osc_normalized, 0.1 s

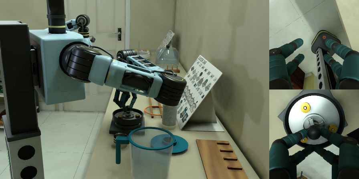R 313 -41 94, -1 4 -100, -93 -36 -1, 18, tips 18 -17 130, 19 17 130, -19 5 127, -19 -6 127. L 289 392 215, 0 0 -100, 47 -88 0, 42, tips 18 29 131, 19 -29 131, -19 -29 131, -19 29 131. Base. Camera -199 -992 521, 48 82 -31, 87 -50 2

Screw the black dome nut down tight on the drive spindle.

[0.006, 0.001, 0.000, 0.001, -0.005, -0.148, 0.95, 0.000, 0.000, 0.000, 0.000, 0.000, 0.000, 0.000, 0.000, 0.000, 0.000, 0.000, 0.000, 0.000, 0.000, 0.000, 0.000, 0.000, 0.000, 0.24, 0.000, 0.000, 0.000, 0.000, 0.000, 0.000, 0.000, 0.000, 0.000, 0.000, 0.000, 0.000, 0.000, 0.000, 0.000]
